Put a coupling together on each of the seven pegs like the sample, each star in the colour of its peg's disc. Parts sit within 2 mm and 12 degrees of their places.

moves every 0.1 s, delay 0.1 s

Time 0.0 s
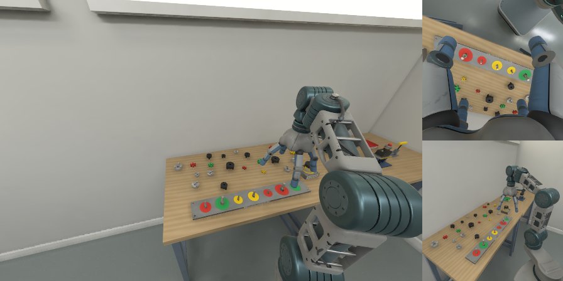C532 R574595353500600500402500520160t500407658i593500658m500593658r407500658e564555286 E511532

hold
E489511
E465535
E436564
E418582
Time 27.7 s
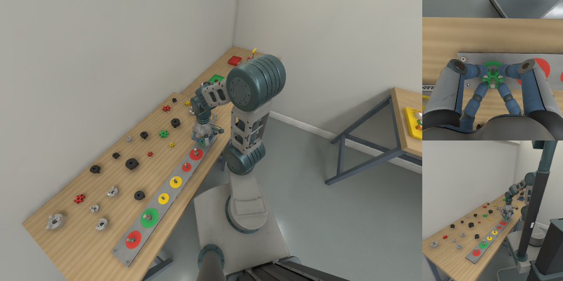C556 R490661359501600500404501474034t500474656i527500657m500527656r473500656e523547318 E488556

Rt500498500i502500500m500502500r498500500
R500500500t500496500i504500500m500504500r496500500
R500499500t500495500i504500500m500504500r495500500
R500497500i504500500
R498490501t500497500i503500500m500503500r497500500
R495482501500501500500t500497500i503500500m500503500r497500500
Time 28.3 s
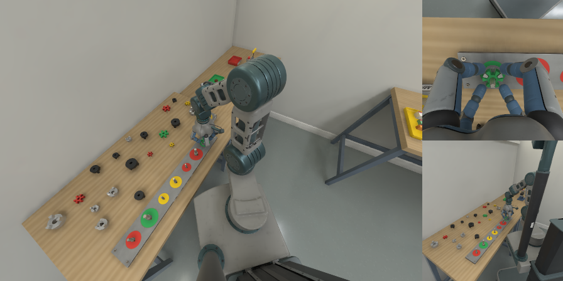C556 R490660359501600500404501474045t500468657i532500657m500532657r468500657e523547318 E488556

R485475502500504500500m500502501
R474472504500507500500t500498501
R459481506500510500500
R446492508500513500500i501500500m500501500
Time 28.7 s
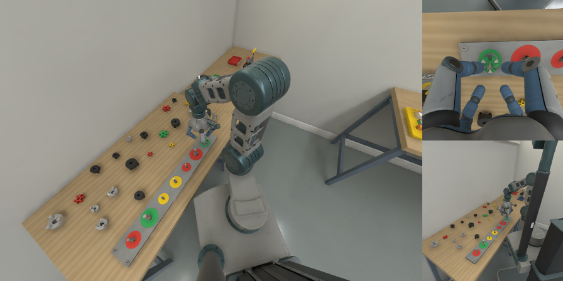C556 R484651360500600500402500479051t500465657i535500657m500535657r465500657e523546315 E488556

R437499509500515500500r499500501
R433500509500517500500
R433500509500517501500
R433500509501517501500
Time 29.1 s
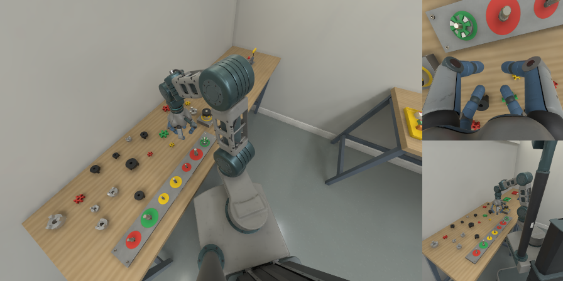C556 R459649364501600500400501501052t500465658i535500657m500536657r464500658e505549321 E488556

R433501510501517501500
R432501509500517501500
R433500510500516501500
R435501510501516501500
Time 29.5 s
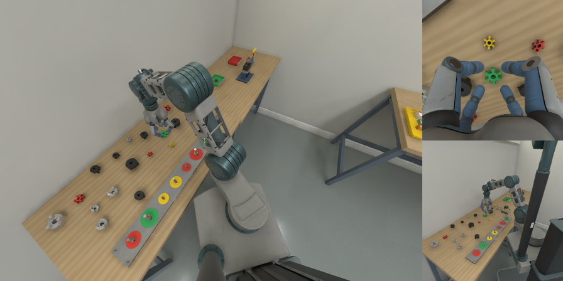C556 R430649368501600499403501526052t500465658i535500657m500536657r464500658e482557327 E488556

R443507508501514501500
R453514507501512501500
R467515506501508501500
R480513504501505501500
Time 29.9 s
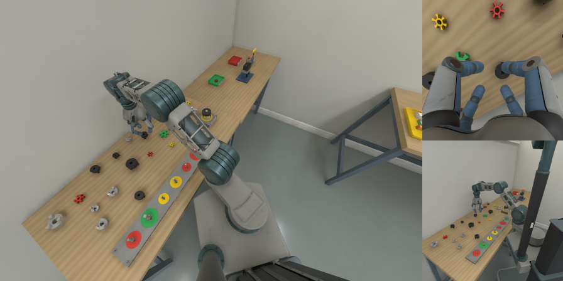C556 R406651371501600499411501546052t500465658i535500657m500536657r464500658e463571331 E488556

R491508502
hold
hold
R501499500500500500500
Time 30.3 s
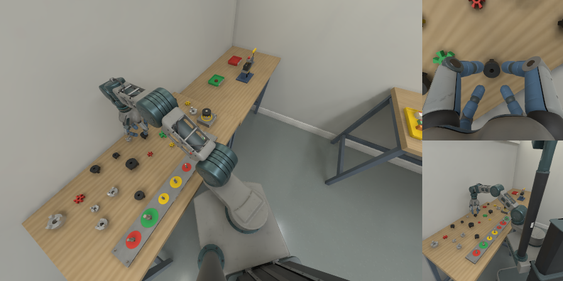C556 R400655372500600500413500550052t500465658i535500657m500536657r464500658e458577332 E488556

hold
hold
R501506500500499500500
R501513500
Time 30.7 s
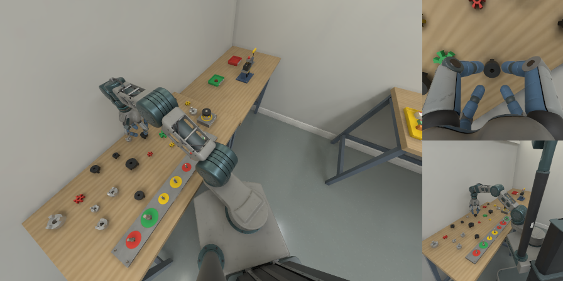C556 R400655372500600500413500550052t500465658i535500657m500536657r464500658e458577332 E488556

R501517500500499500500
R501517500
R501515500
R500512500t500506500i496500501m500495500r506500500
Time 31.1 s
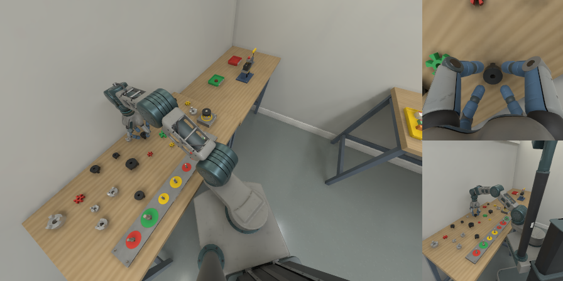C556 R400662372500600500413500549052t500465658i535500657m500536657r464500658e457578332 E488556

R500509500
R500506500t500506500i496500500m500495500r506500500
Ri495500500m500495500r504500500
Rt500504498i494500498m500494498r506500498
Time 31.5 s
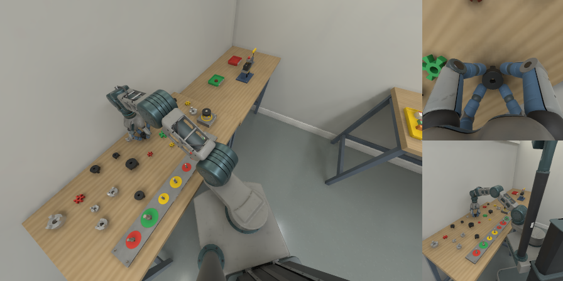C556 R400666372500600500413500549041t500471658i532500658m500531657r470500658e457580333 E488556

Rt500508497i488500496m500489496r512500496
Rt500512495i483500493m500484493r517500492
Rt500513495i481500492m500482492r519500492
Rt500512495m500482492r518500492
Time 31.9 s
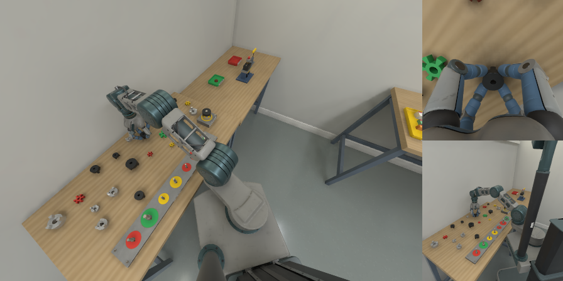C556 R400666372500600500413500549033t500474656i527500657m500527656r474500656e457580333 E488556

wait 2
R500496500
R501491499
R506486499500498500500
R513480498500496500500
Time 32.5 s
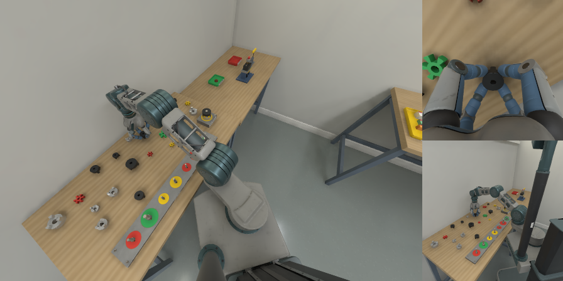C556 R401664372500600500413500549033t500475656i527500657m500527656r475500657e457579332 E488556

R525470497500494500500
R538463496500492500500
R550471493500488500500
R558484492499486500500
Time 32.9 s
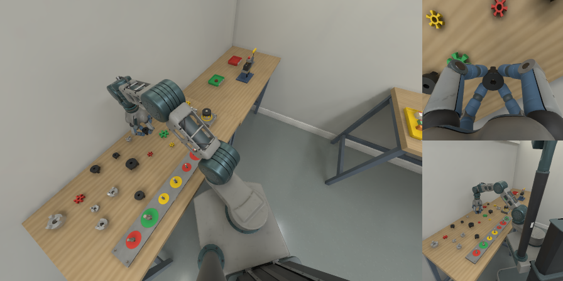C556 R410653371500600501409500541033t500475656i527500657m500527656r475500657e467567330 E488556

R562494492499485499500
R563498492499485499500
R563500491499485499500
R563500491499485499500
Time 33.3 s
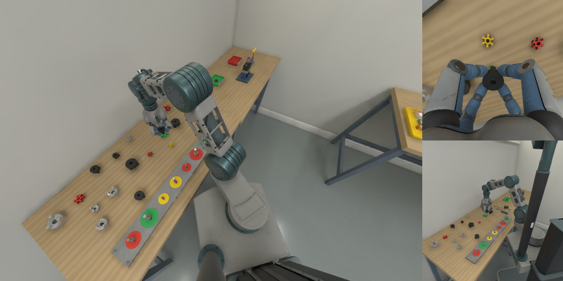C556 R436649367500600500402500520033t500475656i527500657m500527656r475500657e488554326 E488556

R563500491500485499500
R563499491500485499500
R562499492499486499500
R560500492499486499500
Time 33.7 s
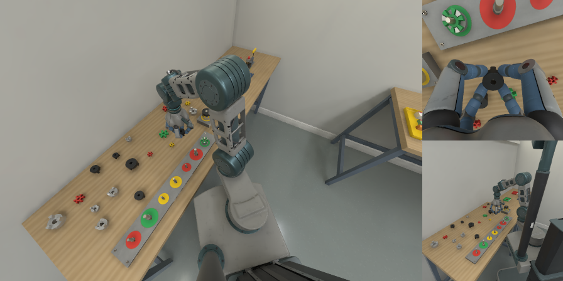C556 R462649363500600501400500498033t500475656i527500657m500527656r475500657e508548320 E488556

R553500493499487500500
R544500494500490500500
R530504496500493499500
R517507497499496499500
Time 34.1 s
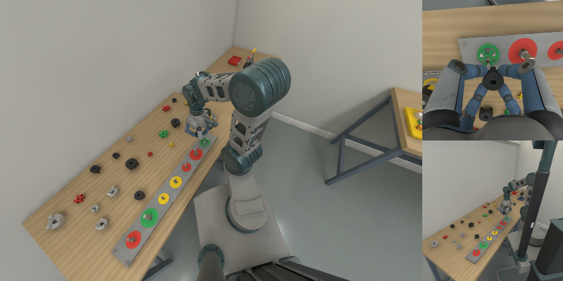C556 R485649360499600501402499480033t500475656i527500657m500527656r475500657e525546313 E488556

R508505499499498499500
hold
hold
hold
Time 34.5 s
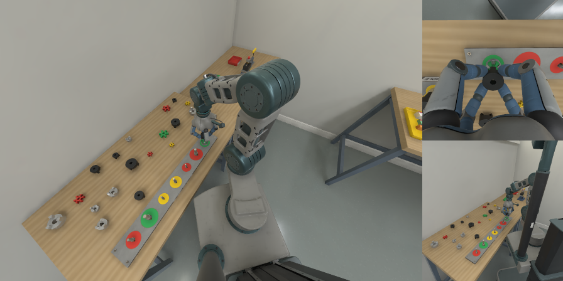C556 R490651360500600500403500475033t500475656i527500657m500527656r475500657e527546312 E488556

R499506500
R500512500
R500513500
R500509500
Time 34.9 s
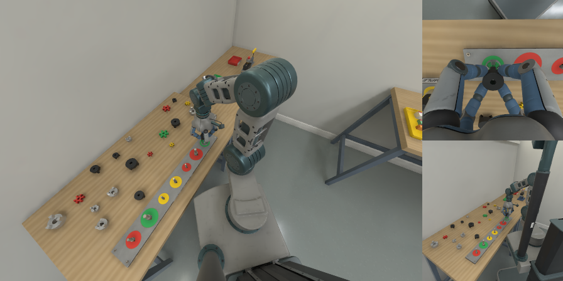C556 R490652360500600500403500476033t500475656i527500657m500527656r475500657e526546314 E488556

R500507500
R500507500
R500508500
R500508500
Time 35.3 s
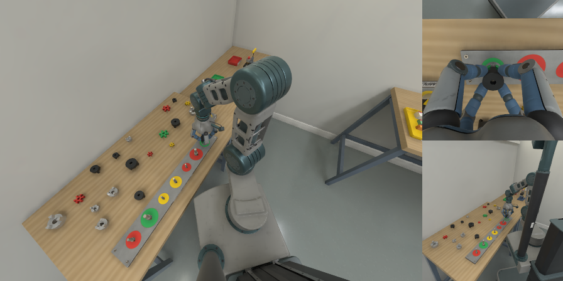C556 R490657360500600500403500476033t500475656i527500657m500527656r475500657e525546316 E488556

R500505500
hold
hold
Rt500508496i486501494m500487494r513501494
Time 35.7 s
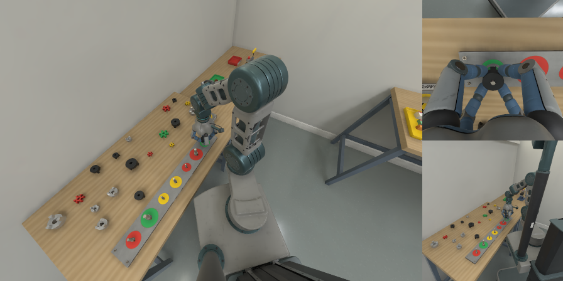C556 R490659360500600500403500476033t500475656i527500657m500527656r475500657e523547317 E488556

R500499500t500503499i495500498m500495498r505500498
Rt500499500i501500500m500501500r499500500
Rt500497500i503500500m500503500r497500500
R500499500t500495500i505500500m500505500r495500500
R500497500t500493500i507500500m500507500r492500500
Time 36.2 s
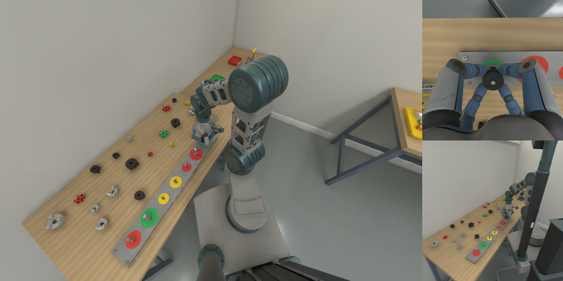C556 R490659360500600500403500476038t500472657i529500657m500529657r472500657e524547317 E488556

R499490499500499500500t500494501i505500501m500505501r494500501
R496482497t500498501i501500501m500501501r499500501
R488470491500499500500t500504500i494500499m500494499r507500499
R479463485500498500500t500504500i496500500m500496500r503500500
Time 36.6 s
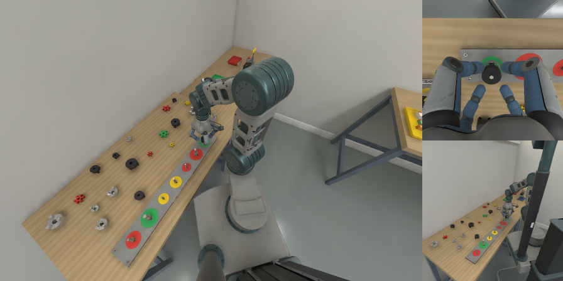C556 R489653359500600500403500475049t500466657i534500658m500534657r467500658e525546314 E488556

R467470476500496500500t500504499i493500498m500494498r506500498e497500481
R457482469500494500500t500499500i501500500m500501500r499500500
R449493464500494500500t500500501i501500501m500501501
R447498461499494500500i502500501r498500501
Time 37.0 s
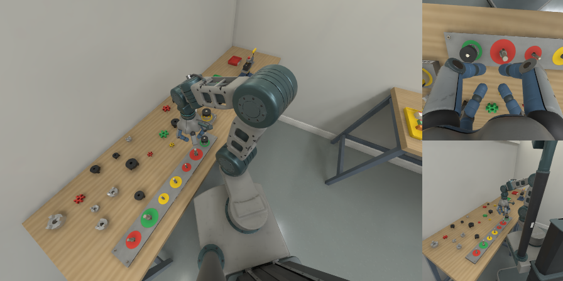C556 R474642348500600501405500469041t500469657i529500657m500530656r471500656e525546306 E488556

R446500460499493500500
R445500461500493500500
R446500461500493500500
R447500460499493501500
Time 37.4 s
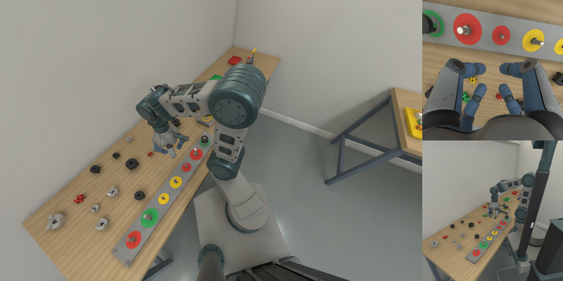C556 R450642331501600501409501460042t500470658i531500657m500531658r470500657e512546306 E488556

R446500461499494501500
R446500461500494501500
R446500461500493501500
R447500461500493501500
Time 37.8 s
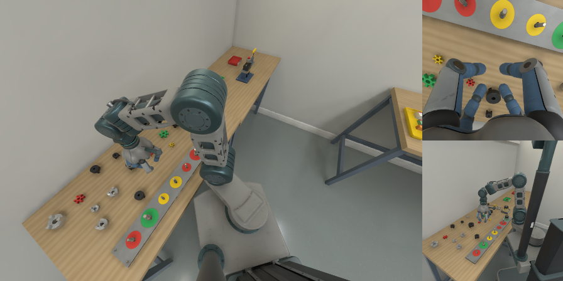C556 R427642314501600500413501451042t500470658i531500657m500531658r469500657e494547303 E488556

R447500461500494501500
R446500461500494501500
R446500461500493501500
R446501461500493501500
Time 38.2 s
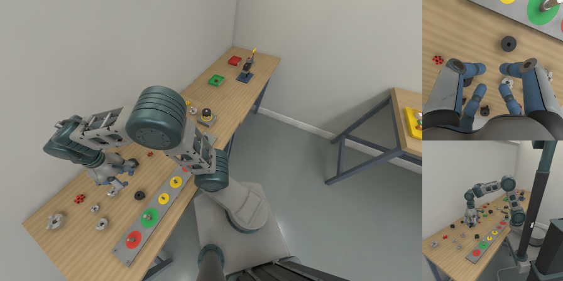C556 R404642297501600500418501443042t500470658i531500657m500531658r469500657e474551296 E488556

R447506462500494501500
R448512463500494501500
R454521467500495501500
R463528473500495501500
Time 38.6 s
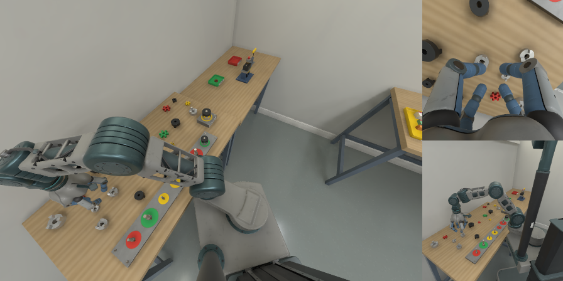C556 R382646281501600500424501435042t500470658i531500657m500531658r469500657e454561286 E488556

R474525482
R484517490500498501500
R493508496
hold
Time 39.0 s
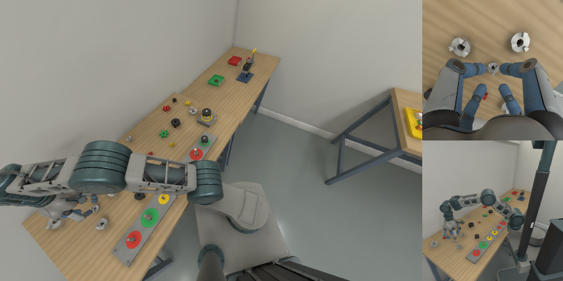C556 R372655274501600501427501432042t500470658i531500657m500531658r470500657e441572280 E488556

hold
hold
R501507500
R501515500
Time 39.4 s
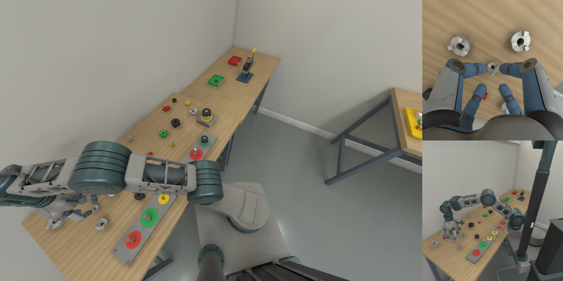C556 R372656274500600501426500432042t500470658i531500657m500531658r470500657e441572279 E488556

R501520501
R500521501
R500518500
R501515500t500506499i495500500m500495500r505500500
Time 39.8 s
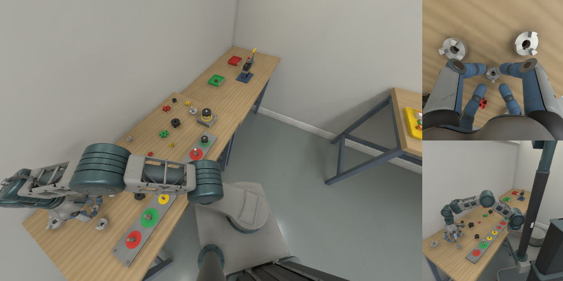C556 R372664274500600501426501432042t500470658i531500657m500531658r470500657e440575280 E488556

R501510500
R501506500t500506500i495500500m500495500r505500500
R500503500t500501500i498500500r502500500
Rt500503499i495500498m500494498r505500498
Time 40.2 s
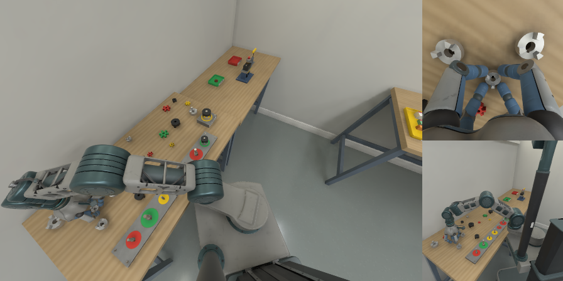C556 R372668274500600500426500432031t500476657i526500657m500526657r474500657e439576280 E488556

Rt500506497i490500496m500489496r510500496
Rt500508497i488500495m500487495r512500495
hold
Rm500490496
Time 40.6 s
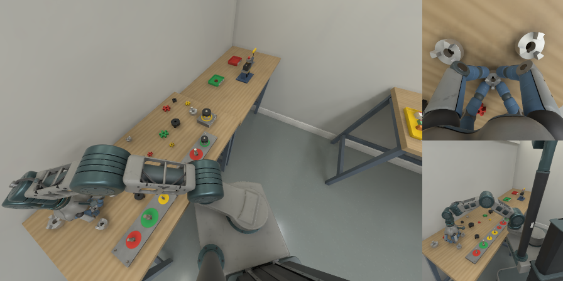C556 R372668274500600500426500432025t500478656i523500656m500522656r478500656e439576280 E488556

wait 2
R500497500
R501492500
R506485501499501500500
R513480502499503500500
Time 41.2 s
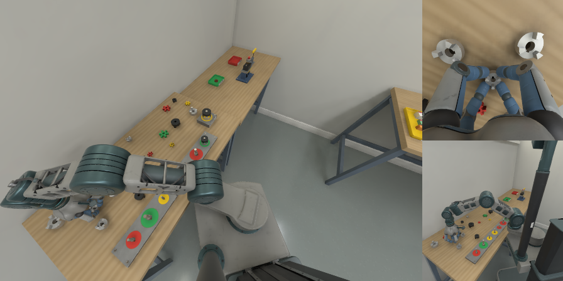C556 R372666274500600500426500432025t500478656i523500656m500522656r478500656e439576280 E488556

R524472504500505500500
R536468505500507500500
R548475507500509500500
R556488508500510500500
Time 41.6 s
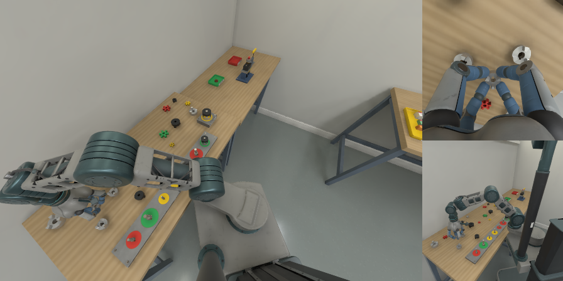C556 R382656275500600500422500437025t500478656i523500656m500522657r478500656e449565283 E488556

R559496508500511499500
R560499508500512499500
R560500509500512499500
R561500509500511499500
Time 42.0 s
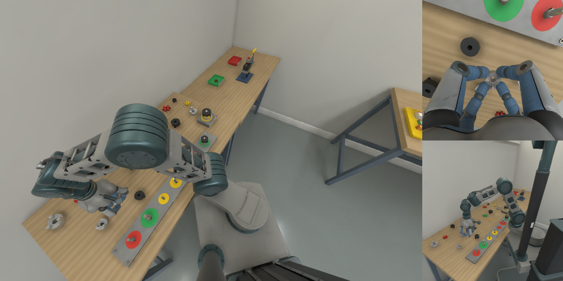C556 R406653278499600500413499451025t500478656i523500656m500522657r478500656e469553288 E488556

R560500509500511499500
R559500508500511499500
R552500507499510498500
R543501506499508498500
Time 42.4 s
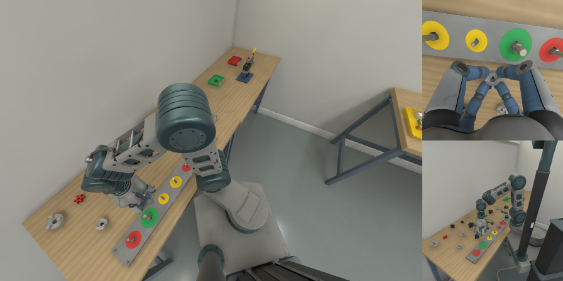C556 R431653282498600500406499466025t500478656i523500656m500522656r478500656e490547293 E488556

R529504504500506499500
R518506502e510500508
R508505501500502499500e502501507
Re499501503
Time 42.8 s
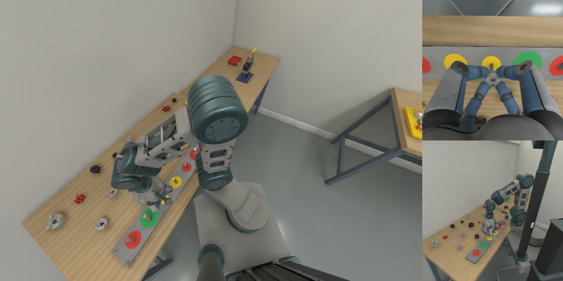C556 R444654284499600500403499474025t500478656i523500656m500522656r478500656e501546297 E488556

hold
hold
R501509500500499500500
R501517500
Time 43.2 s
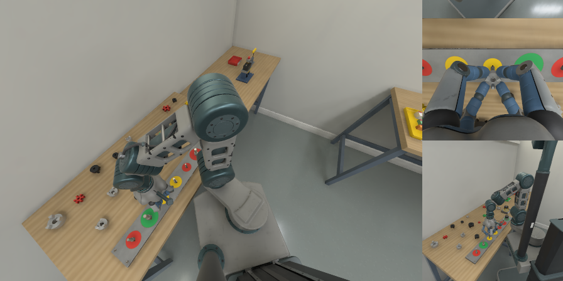C556 R445654284500600500403500475025t500478656i523500656m500522656r478500656e501546298 E488556

R500518500e485501500
R500513500e488502502
R501509500e492502501
R500508500e494502501
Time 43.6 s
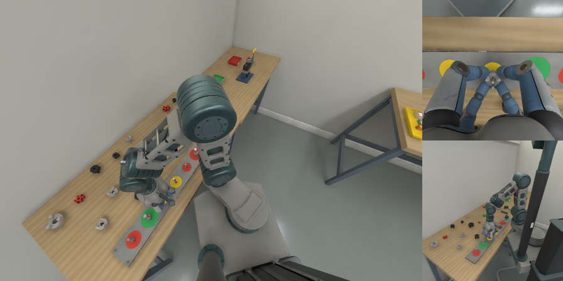C556 R445661284500600500403500474025t500478656i523500656m500522656r478500656e496547298 E488556

R500507500
R500506501
R500504500
hold
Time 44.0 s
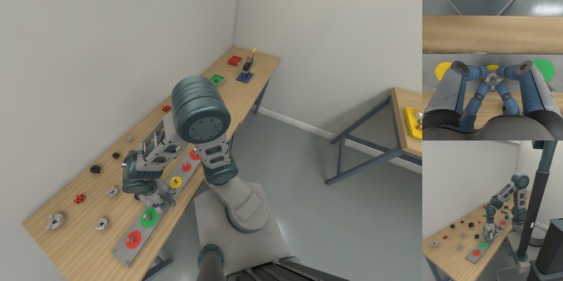C556 R445664284500600500403500474025t500478656i523500656m500522656r478500656e493547297 E488556

hold
Rt500503499i495500498m500495498r504500499
R500500500t500499500i499500500m500499500r499500500
Rt500498500i502500500m500502500r498500500e501502504
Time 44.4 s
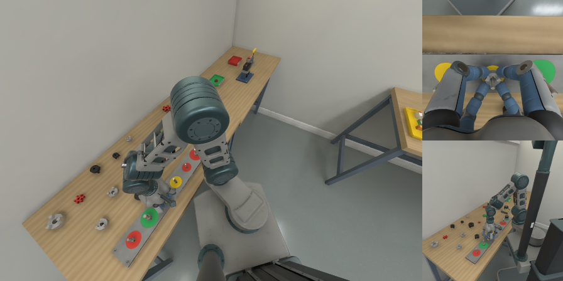C556 R445665284500600500403500474025t500478657i523500656m500523657r478500656e493547297 E488556

R500500500t500496500i504500500m500504500r496500500
R500499500t500496500i505500500m500505500r496500500
R500497500i503500500r498500500
R500490501t500497500r498500500
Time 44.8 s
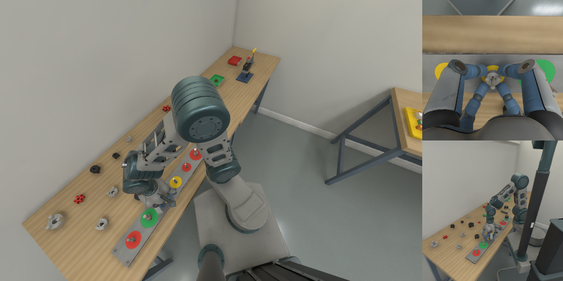C556 R445664284500600500403500474034t500474657i527500657m500527657r474500656e494548299 E488556

R500482505i501500500m500502500r498500500
R499471514t500498501i502500501r497500501
R499464526500501499500
R499471541m500501501r498500501
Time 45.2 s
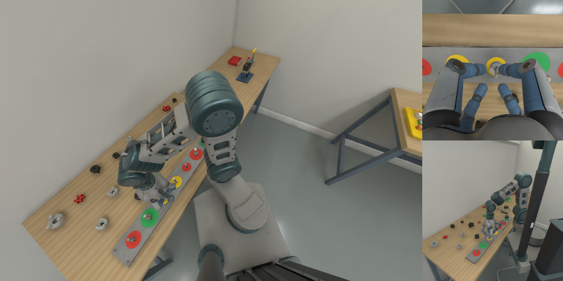C556 R445655288500600500403500474039t500471657i529500657m500529657r472500657e500547301 E488556

R499484552500502500500t500499500
R498495560
R498499564500502500500
R498500565
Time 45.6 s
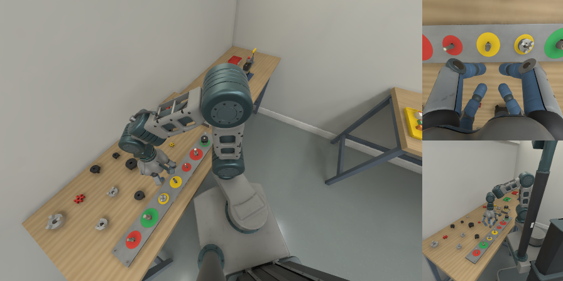C556 R444649310500600499403500476041t500470658i529500658m500530658r471500657e506546307 E488556

R498500565501502500500
R498500565501502500500
R498502563501502500500
R498507556
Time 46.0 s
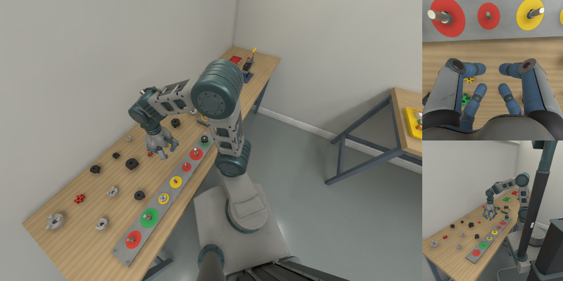C556 R443649338500600499402500479041t500470658i529500658m500530658r470500657e503548315 E488556

R498513546501501500500
R498515531501501500500
R499514519501501501500
R500508508
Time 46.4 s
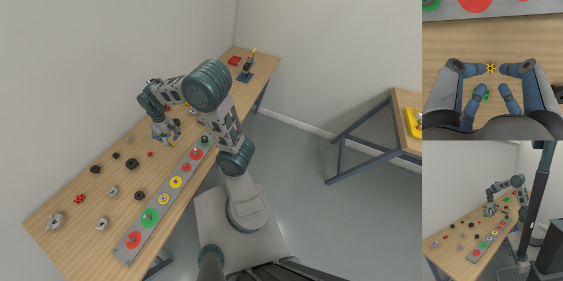C556 R443654355501600499402501480041t500470658i529500658m500530658r470500657e497552323 E488556

hold
R499500499
hold
hold
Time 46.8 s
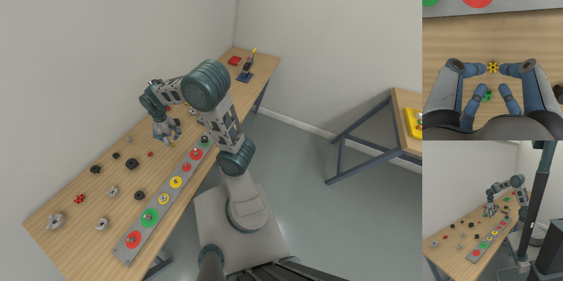C556 R443655357500600500402500481041t500470658i529500658m500530658r470500657e496553325 E488556

hold
R500507500
R501515500
R501520500
R501521499
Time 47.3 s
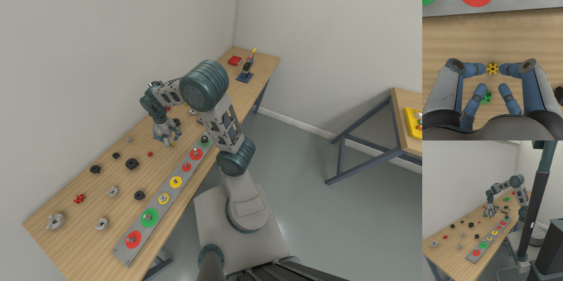C556 R443658357500600500402500481041t500470658i529500658m500530658r470500657e495554326 E488556

R500519499
R500515500t500505500i495500500m500494500r505500500
R500510501
R500507500t500505500i495500500m500494500r505500500
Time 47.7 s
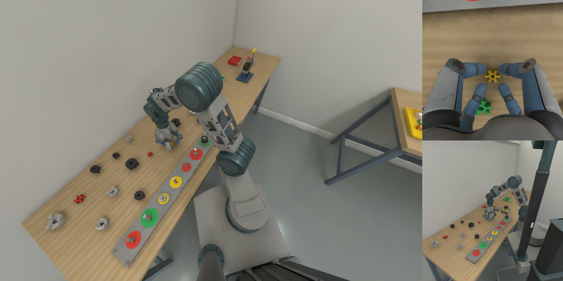C556 R443666357500600500402500481039t500471658i529500658m500529658r471500658e491556328 E488556

R500503500t500502499i497500499m500497499r503500499
Rt500505498i493500497m500492497r507500497
Rt500507497i489500495m500488495r511500495
hold
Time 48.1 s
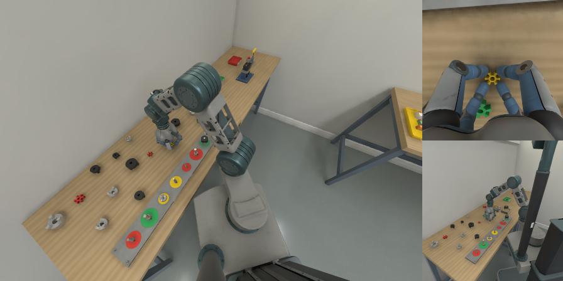C556 R442668357500600500402499481028t500476657i523500657m500523657r477500657e491557328 E488556

Rm500492497
Ri492500497r508500497
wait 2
R500497500
R500493499
R500486495
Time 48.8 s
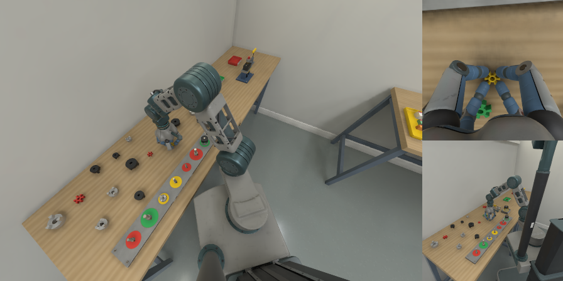C556 R443667357500600500402500481025t500477656i522500656m500521657r478500656e491557328 E488556

R501480487
R501472475
R501467465500499500500
R501476453500498499500
